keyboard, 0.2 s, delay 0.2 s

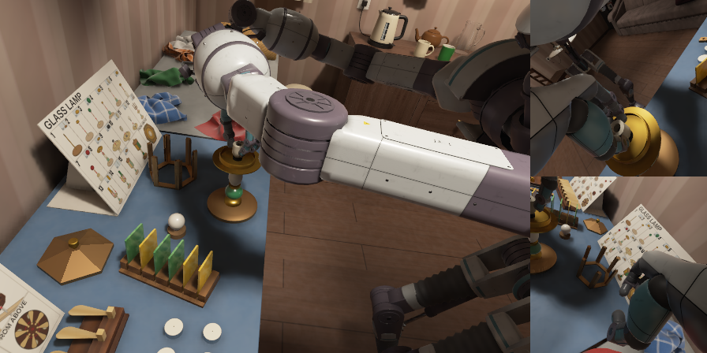R -97 514 1086, 4 100 -4, -75 0 -66, 16, tips 24 33 134, 25 83 136, 9 54 93. L 1 512 778, 0 100 0, -85 0 53, 22, tips 22 -36 153, 35 -78 155, 9 -78 153. Base. Camera 1481, 8 61 79, 99 -14 0

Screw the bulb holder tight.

L> q4 z2 index 0 -1 0
